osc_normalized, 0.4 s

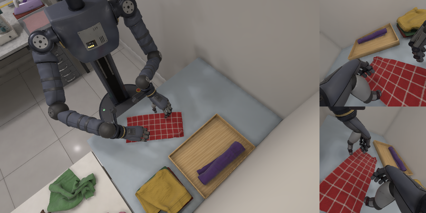R 590 -57 888, -10 9 -99, 48 87 3, 52, tips 15 13 124, 21 80 125, 4 80 125, -13 81 122, -27 83 109. L 550 107 877, 10 -9 -99, -88 -47 -4, 52, tips 15 -14 124, 21 -80 125, 4 -81 125, -13 -81 122, -28 -83 110. Base. Camera 987 -93 1835, -44 20 -88, 54 84 -8

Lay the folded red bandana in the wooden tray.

[0.137, 0.340, -0.184, -0.003, 0.048, 0.349, -0.09, 0.000, 0.000, 0.000, 0.000, 0.000, 0.000, 0.000, 0.000, 0.000, 0.000, 0.000, 0.000, 0.000, 0.000, 0.000, -0.157, -0.139, -0.131, -0.061, -0.007, 0.297, -0.09, 0.000, 0.000, 0.000, 0.000, 0.000, 0.000, 0.000, 0.000, 0.000, 0.000, 0.000, 0.000, 0.000, 0.000, 0.000, 0.000, 0.000, 0.000]
